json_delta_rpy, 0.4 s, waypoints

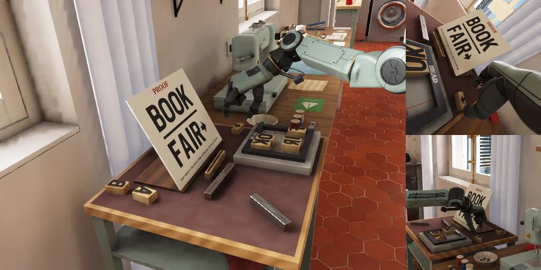R 555 -333 67, 28 -12 -95, 89 42 20, 37, tips 19 17 148, 19 95 150, 8 53 89, -13 49 79. Base. Camera 453 657 484, 20 -88 -44, -98 -19 -6

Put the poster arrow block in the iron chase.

{"arm": {"position": {"x": 0.0, "y": 0.0, "z": -6.0}, "rotation": {"roll": -6.9, "pitch": 6.1, "yaw": 30.7}, "thumb": {"thumb_x": 0.0, "thumb_y": -0.5, "thumb_z": 0.0}, "index": {"index_x": 0.0, "index_y": 0.1, "index_z": 0.0}, "middle": {"middle_x": 0.0, "middle_y": 0.0, "middle_z": 0.1}, "ring": {"ring_x": 0.0, "ring_y": 0.6, "ring_z": -1.7}}, "base": {"forward": 0.8, "left": 0.0, "turn_left": 0.0}}
